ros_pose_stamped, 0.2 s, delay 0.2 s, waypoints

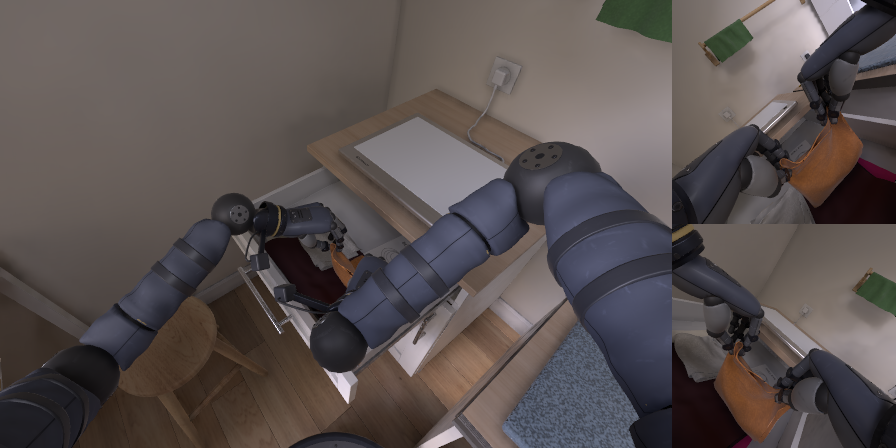R 437 -62 827, 37 -12 -92, 80 -46 38, 0, tips 14 44 125, 23 53 126, 1 50 127, -13 47 122, -28 49 110. L 525 6 820, 9 -37 -92, -27 88 -38, 0, tips 14 -45 122, 21 -56 126, 4 -54 125, -13 -49 122, -27 -51 110. Base. Head 0 50. Camera 127 0 1367, 64 0 -76, 0 -100 0
right_pose: {position: {x: 0.4369, y: -0.0621, z: 0.8272}, orientation: {x: 0.844, y: 0.497, z: 0.132, w: 0.150}}
right_gripper: {position: 0.0000}
right_thumb: {thumb_x: 0.0142, thumb_y: 0.0436, thumb_z: 0.1253}
right_index: {index_x: 0.0228, index_y: 0.0530, index_z: 0.1265}
right_middle: {middle_x: 0.0013, middle_y: 0.0500, middle_z: 0.1270}
right_ring: {ring_x: -0.0129, ring_y: 0.0466, ring_z: 0.1220}
right_little: {little_x: -0.0278, little_y: 0.0494, little_z: 0.1096}
left_pose: {position: {x: 0.5248, y: 0.0058, z: 0.8196}, orientation: {x: -0.144, y: 0.970, z: -0.195, w: 0.016}}
left_gripper: {position: 0.0000}
left_thumb: {thumb_x: 0.0143, thumb_y: -0.0445, thumb_z: 0.1221}
left_index: {index_x: 0.0210, index_y: -0.0559, index_z: 0.1257}
left_middle: {middle_x: 0.0045, middle_y: -0.0543, middle_z: 0.1247}
left_ring: {ring_x: -0.0127, ring_y: -0.0494, ring_z: 0.1217}
left_little: {little_x: -0.0271, little_y: -0.0512, little_z: 0.1096}
base: {forward: 0.0000, left: 0.0000, turn_left: 0.000}
head: {pan: -0.001, tilt: 0.870}

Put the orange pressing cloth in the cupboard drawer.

right_pose: {position: {x: 0.4269, y: -0.0481, z: 0.8012}, orientation: {x: 0.851, y: 0.498, z: 0.124, w: 0.112}}
right_thumb: {thumb_x: 0.0188, thumb_y: 0.0760, thumb_z: 0.1103}
right_index: {index_x: 0.0185, index_y: 0.0325, index_z: 0.1177}
right_middle: {middle_x: 0.0046, middle_y: 0.0385, middle_z: 0.1207}
right_ring: {ring_x: -0.0129, ring_y: 0.0472, ring_z: 0.1219}
right_little: {little_x: -0.0278, little_y: 0.0500, little_z: 0.1096}
left_pose: {position: {x: 0.5128, y: 0.0198, z: 0.7916}, orientation: {x: -0.149, y: 0.976, z: -0.160, w: -0.004}}
left_thumb: {thumb_x: 0.0185, thumb_y: -0.0646, thumb_z: 0.1125}
left_index: {index_x: 0.0197, index_y: -0.0399, index_z: 0.1191}
left_middle: {middle_x: 0.0049, middle_y: -0.0473, middle_z: 0.1214}
left_ring: {ring_x: -0.0127, ring_y: -0.0500, ring_z: 0.1217}
left_little: {little_x: -0.0271, little_y: -0.0518, little_z: 0.1096}
base: {forward: 0.0002, left: 0.0000, turn_left: 0.000}
head: {pan: -0.001, tilt: 0.866}
